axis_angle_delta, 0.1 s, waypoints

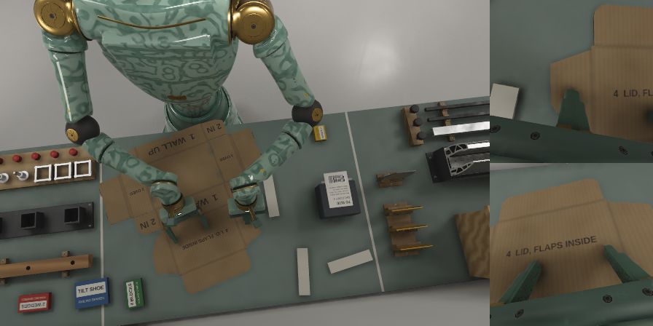R 577 53 19, 62 30 -72, 44 -90 0, 100. L 531 240 18, 38 4 -92, 18 -98 3, 0. Base. Camera 624 239 1160, -25 -1 -97, -3 100 0

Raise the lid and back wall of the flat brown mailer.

right position: -3.6 -1.5 -0.6; rotation: 0.00 0.18 -0.98 7.7
left position: -0.5 -1.1 -0.4; rotation: -0.68 0.21 -0.71 0.9
base: 0.0 0.0 0.0
